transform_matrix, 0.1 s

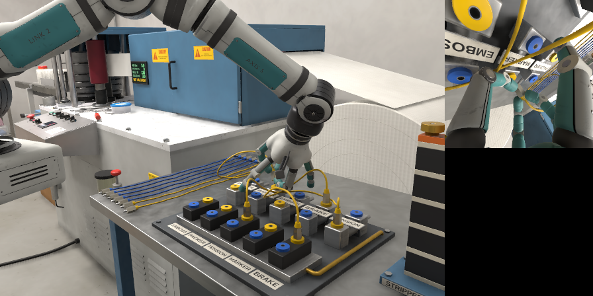R 529 -402 878, 33 50 -80, 56 58 59, 20, tips 0 -17 133, 89 -29 145, 12 14 133, -12 14 133, -92 -29 145. Base. Camera -289 -756 1189, 82 50 -26, 51 -86 -3
matrix: -0.758 0.563 0.329 0.529 0.646 0.577 0.499 -0.402 0.091 0.591 -0.801 0.878; gripper: 0.020; thumb: 0.000 -0.017 0.133; index: 0.089 -0.029 0.145; middle: 0.012 0.014 0.133; ring: -0.012 0.014 0.133; little: -0.092 -0.029 0.145
base: 0.000 0.000 0.000

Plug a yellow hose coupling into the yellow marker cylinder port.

matrix: -0.758 0.563 0.329 0.528 0.646 0.578 0.499 -0.403 0.091 0.591 -0.802 0.879; gripper: 0.005; thumb: 0.000 -0.012 0.128; middle: 0.006 0.010 0.129; ring: -0.006 0.009 0.129; little: -0.091 -0.029 0.145
